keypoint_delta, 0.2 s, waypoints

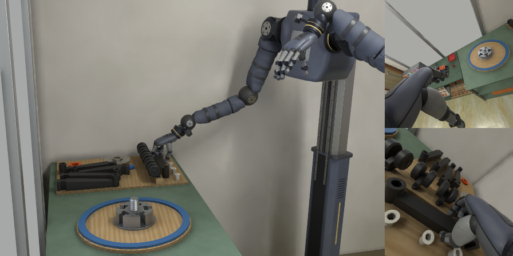R -140 753 2142, -18 98 -5, -95 -19 -25, 24, tips 15 21 124, 15 76 125, 6 43 74, -10 40 66, -22 39 60. L 320 243 1537, 0 100 0, 87 0 49, 96, tips 15 12 123, 21 -106 124, 4 -106 125, -13 -107 122, -28 -104 102. Base. Camera 796, 0 27 96, 100 -2 0

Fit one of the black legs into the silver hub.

R500504500499499500507502502t500498500i500490500m500500501r500500499l501500500 L499500500500500501500500501t500500500 B500500500
